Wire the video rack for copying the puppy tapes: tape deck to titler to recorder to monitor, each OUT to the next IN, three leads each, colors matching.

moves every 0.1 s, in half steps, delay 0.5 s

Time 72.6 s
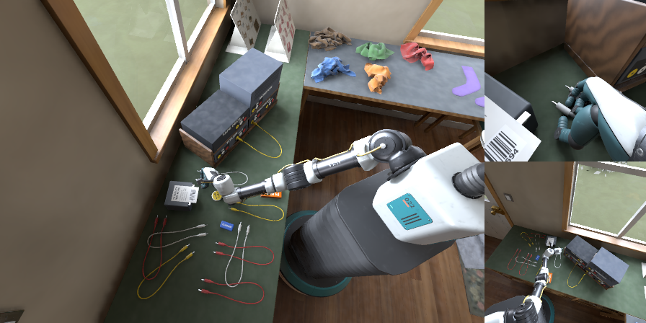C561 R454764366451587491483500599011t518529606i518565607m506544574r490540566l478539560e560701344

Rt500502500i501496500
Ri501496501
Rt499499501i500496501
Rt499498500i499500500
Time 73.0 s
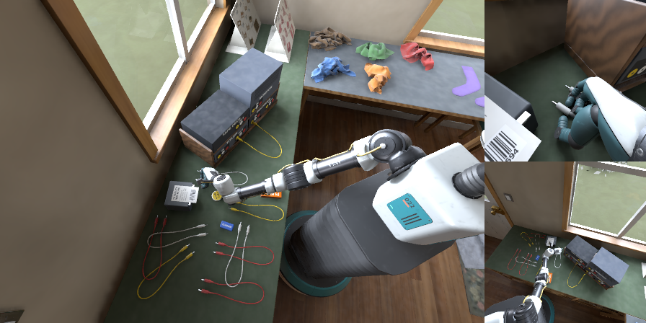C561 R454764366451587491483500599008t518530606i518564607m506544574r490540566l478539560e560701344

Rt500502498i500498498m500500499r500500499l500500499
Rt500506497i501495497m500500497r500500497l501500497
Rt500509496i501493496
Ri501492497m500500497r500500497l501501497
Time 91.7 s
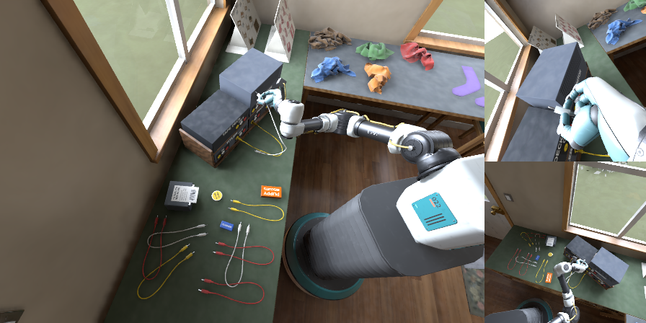C561 R522674425422550538552519583001t517535606i519557608m507545563r490543556l478542551e612687402

R494400487506492515500
R495400489504492515500
R497400492504492515500
R499400494504490515500
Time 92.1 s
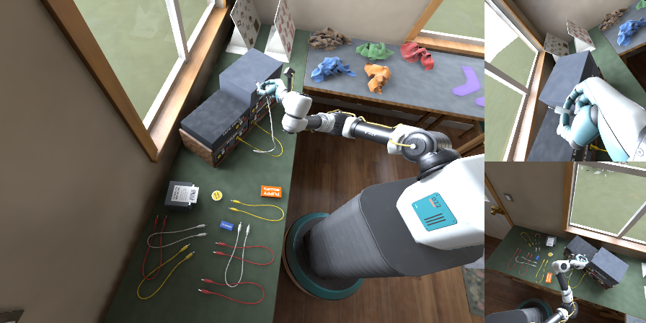C561 R519654421415538536546520587001t517535606i518557608m507545563r490543556l478542551e603685398

R501400496502488512500
R503400496502488512500
R503400496500486512500i501495497
R503412496500486512500t501506498i501494497
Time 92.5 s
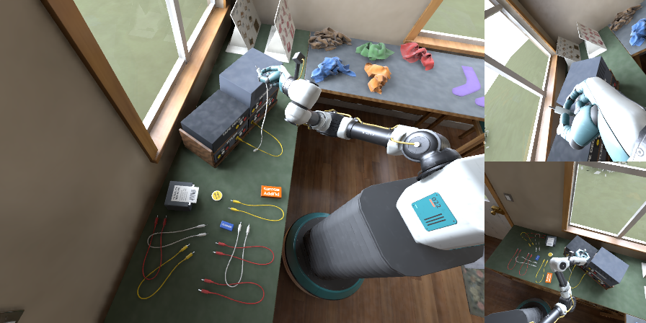C561 R518638419410530533540521589001t517535606i518557608m507545564r490543556l478542551e596681396

R503426496498488512500t501504498i501495497
R502444498499490508500t501505498m500500499
R502458498499492506500t501506497i501494496
R503476496t501504498i501496497
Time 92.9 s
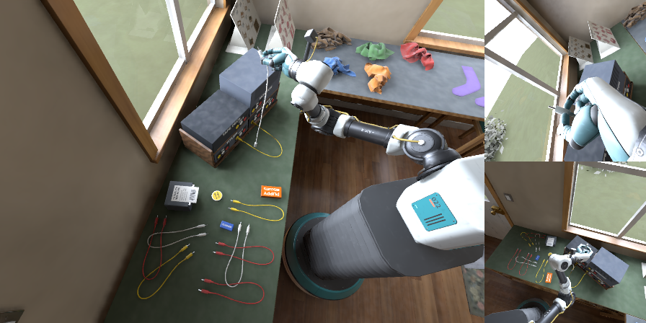C561 R517619419406522527532522592001t517535606i518557608m507545564r490543556l478542551e589674393

R503488496
Rm500500501
Rt501504499
hold
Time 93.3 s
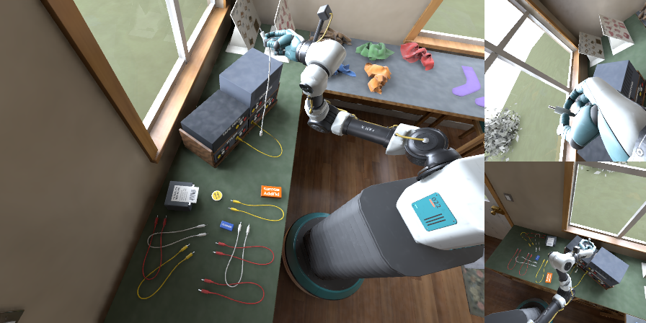C561 R517605418403515519522525594001t517535606i518557608m507545563r490543556l478542551e583667392

hold
hold
R505494495
hold
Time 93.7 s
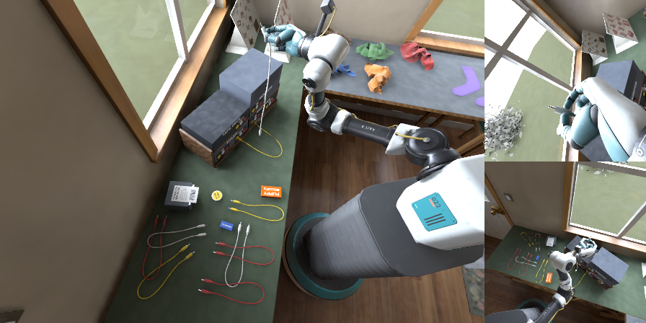C561 R517602418402514517520525595001t517535606i519557608m507545563r490543556l478542551e582665392

hold
hold
hold
hold
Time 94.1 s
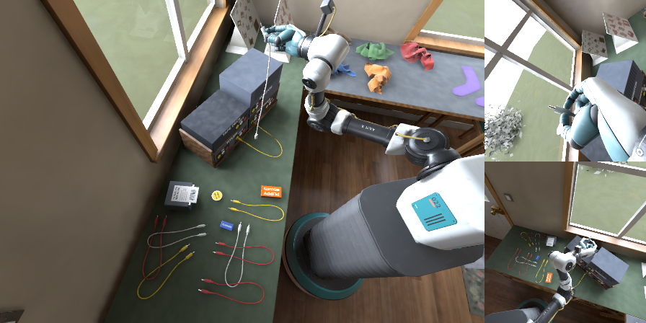C561 R517602418402514517520525595001t517535606i519557608m507545564r490543556l478542551e582665392

hold
hold
hold
hold
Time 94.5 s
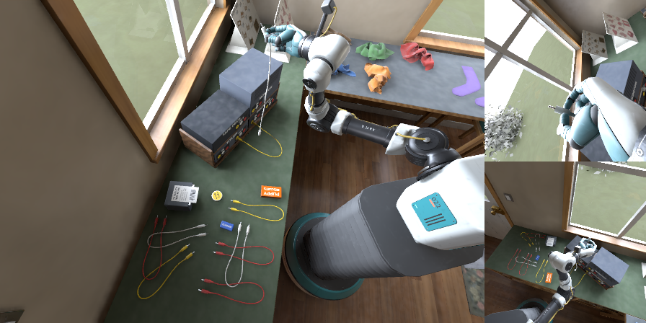C561 R517602418402514517520525595001t517535606i519557608m507545564r490543556l478542551e582665391

hold
hold
hold
hold
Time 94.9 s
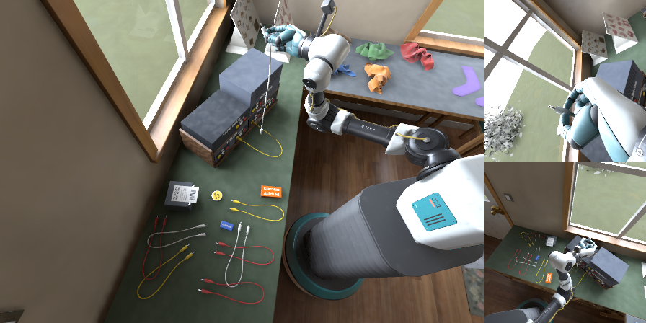C561 R517602418402514517520525595001t517535606i519557608m507545564r490543556l478542551e582665391

hold
hold
hold
hold
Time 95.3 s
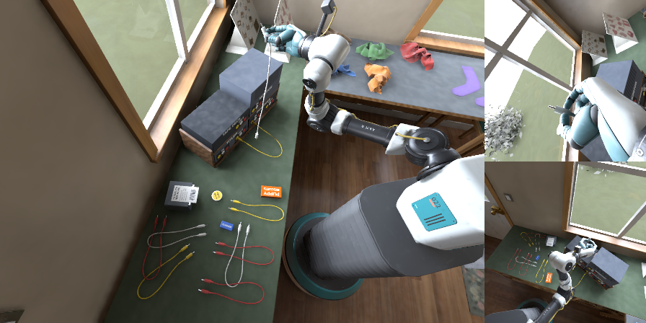C561 R517602418402514517520525595001t517535606i519557608m507545564r490543556l478542551e582665392

hold
hold
hold
hold
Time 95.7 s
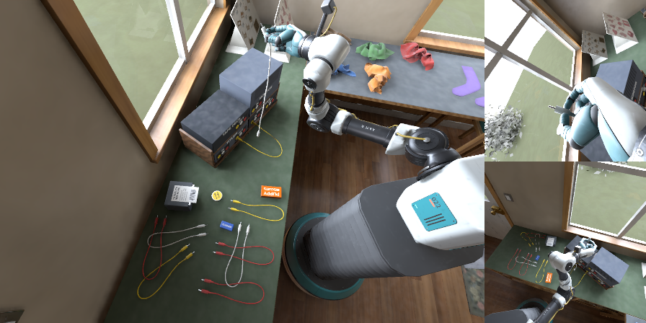C561 R517602418402514517520525595001t517535606i519557608m507545564r490543556l478542551e582665392

hold
hold
hold
hold
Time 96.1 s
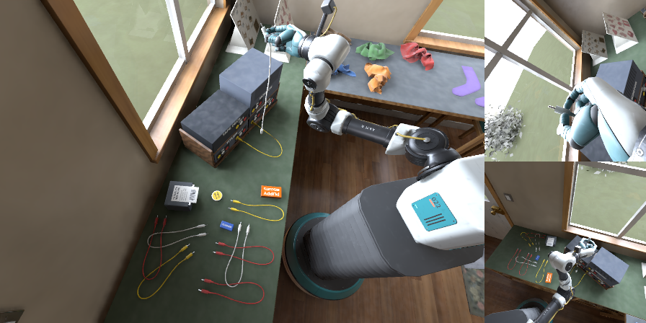C561 R517602418402514517520525595001t517535606i519557608m507545564r490543556l478542551e582665392

hold
hold
Rt501505498i501496499
hold
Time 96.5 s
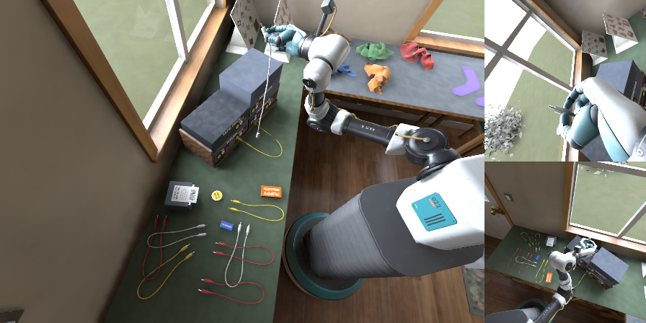C561 R517602418402514517520525595001t517535606i519557608m507545564r490543556l478542551e582665392

hold
hold
hold
hold
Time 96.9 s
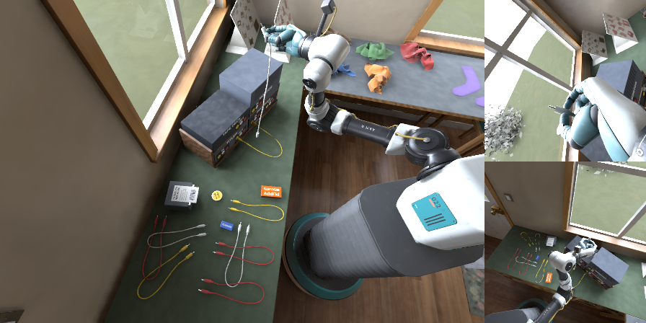C561 R517602418402514517520525595001t517535606i519557608m507545564r490543556l478542551e582665392

hold
hold
hold
hold
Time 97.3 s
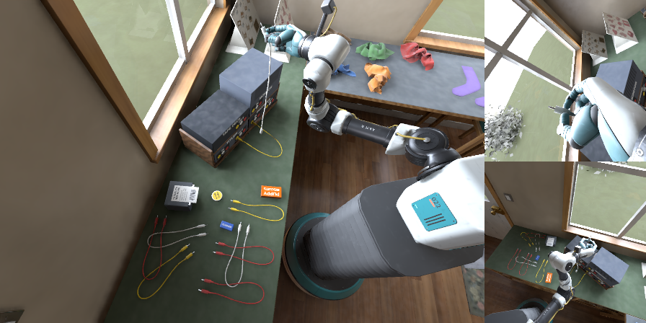C561 R517602418402514517520525595001t517535606i519557609m507545564r490543556l478542551e582665392

hold
hold
hold
hold
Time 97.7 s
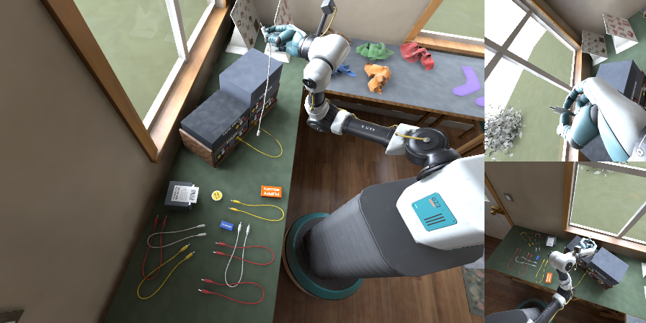C561 R517602418402514517520525595001t517535606i519557609m507545564r490543556l478542551e582665392

hold
hold
hold
hold
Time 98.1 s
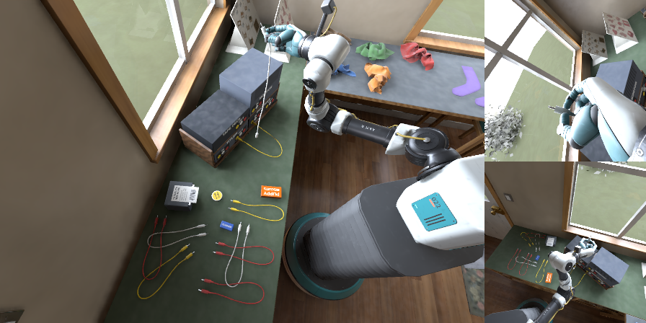C561 R517602418402514517520525595001t517535606i519557609m507545564r490543556l478542551e582665392

hold
hold
hold
R489500476501498504500
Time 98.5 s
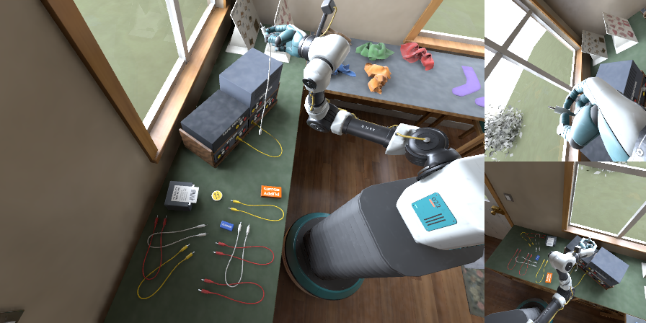C561 R517602418402514517520525595001t517535606i519557609m507545564r490543556l478542551e582665392

R472504452503496506500
R451510420501496506500
R439512403499496504500
R432514392498494500500
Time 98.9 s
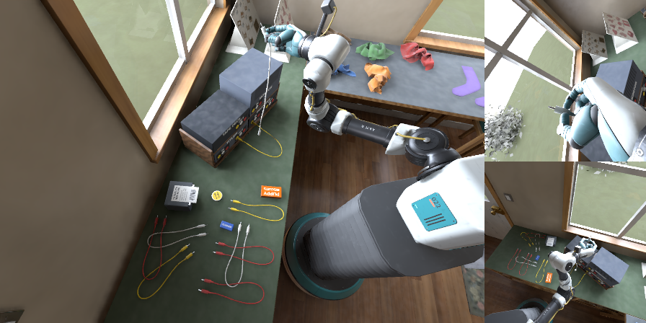C561 R517602418402514517520525595001t517535606i519557609m507545564r490543556l478542551e582665392

R434514392496494497500
R436516394497494495500
R436516396501494494500
R434516396506492497500
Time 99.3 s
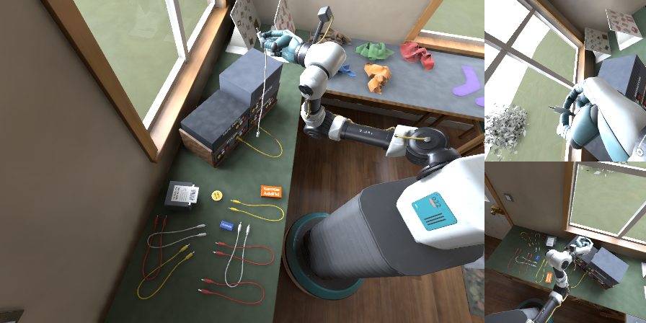C561 R511604409402511515517525595001t517535606i519557609m507545564r490543556l478542551e573670374

R434514394510490501500
R434516392513488510500
R436520394514484514500
R441534401514480514500i500495497
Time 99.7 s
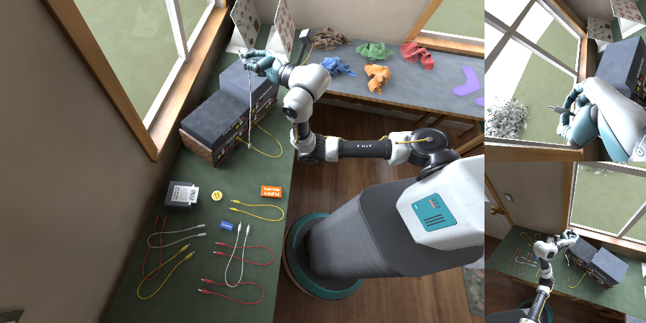C561 R499607390402513512515527595001t517535606i519557609m507545564r490543556l478542551e567670355

R451548414510480512500t501505497i501494496
R486570458507488507500t501506497i501493496m500500499
R522584505505500505500t501507497i502492496
R554586550504506501500t500505498i500495497
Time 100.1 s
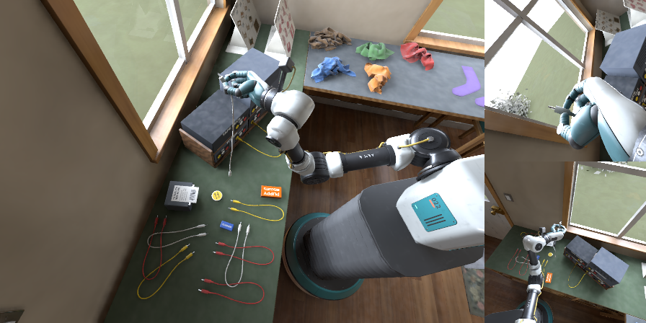C561 R486611370401512507509521597001t517535606i519557609m507545564r490543556l478542551e566671336

R565576570500506498500t500504498
R570568578497504494500
R568566576496504487500t501505498
R566566576497504481500t501506498i501494497
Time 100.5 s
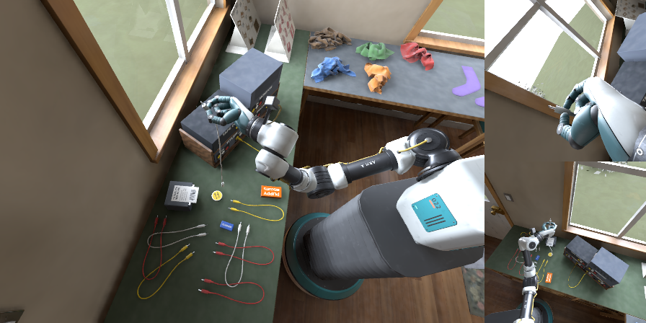C561 R476620354400505496497514599001t517535606i519557608m507545563r490543556l478542551e571679328

R566568576497504477500t501507497i501493496
R566568576499508476500t502508496i502492495
R564568576500512474500t502509496i502491495
R564568576500518472500
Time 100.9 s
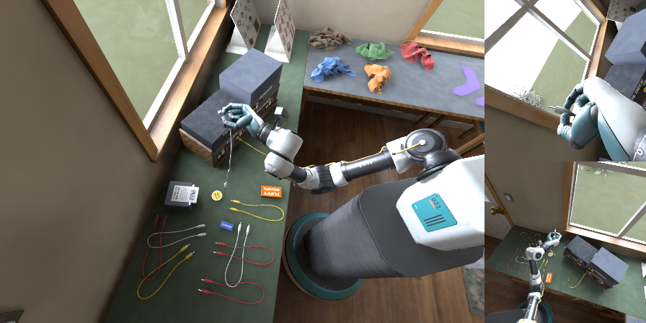C561 R489638368400507500501514599001t516535606i518557608m507545563r490543556l478542551e584697344

R564568574500524474500
R561570571499528476500
R559574571499530476500
R557574571499530478500
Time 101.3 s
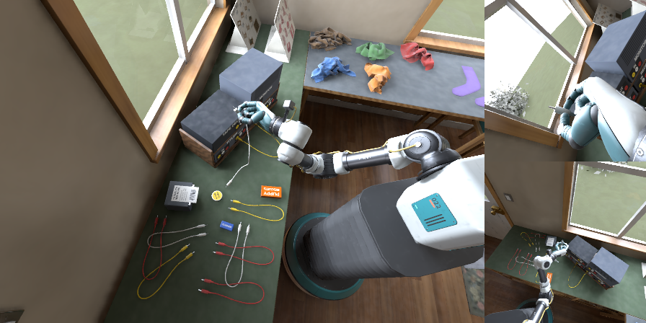C561 R499650381402519502505515599000t517535606i518557608m507545563r490543556l478542551e592702359

R557578569497528477500
R556584564497526477500t501508496i501492495
R552588560497524477500t501509496i501491495
R551592556495520477500t501508496i501492495
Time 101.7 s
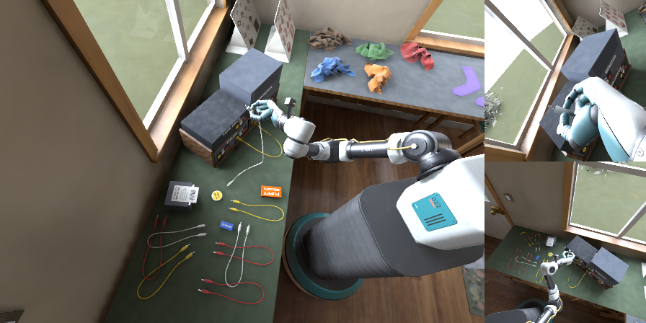C561 R511665396408535515521513597000t517535606i519557608m507545563r490543556l478542551e603703377

R549594553493514475500t501509496i502491495
R547596551489512474500
R548598549487510474500
R550600547486510474500t501509495
